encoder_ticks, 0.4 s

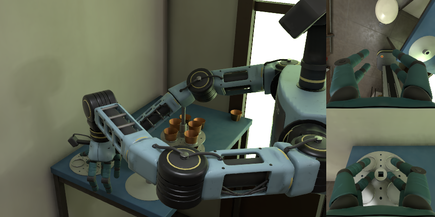R joints 83 8 -131 47 43 -44 -164, 741 -196 35, 77 -29 -57, -36 -93 0, 42, tips 19 -29 131, 19 29 131, -19 21 132, -19 -21 132. L joints 93 30 -86 77 -89 96 -43, 552 150 202, 0 0 -100, 0 -100 0, 49, tips 19 33 131, 19 -32 131, -19 -32 131, -19 32 131. Torso joints 691. Base. Camera 247 927 825, 17 -88 -45, -98 -19 0
2989,2136,557,2577,2534,1551,184,42,19,-29,131,19,29,131,-19,21,132,-19,-21,132,3103,2393,1072,2922,1034,3139,1555,49,19,33,131,19,-32,131,-19,-32,131,-19,32,131,691,0,0,2048

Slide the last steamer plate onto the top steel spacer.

3079,2183,560,2707,2559,1485,187,42,19,-29,131,19,30,131,-19,7,128,-19,-6,127,3102,2395,1072,2926,1034,3138,1557,49,19,32,131,19,-33,131,-19,-33,131,-19,33,131,692,0,0,2048
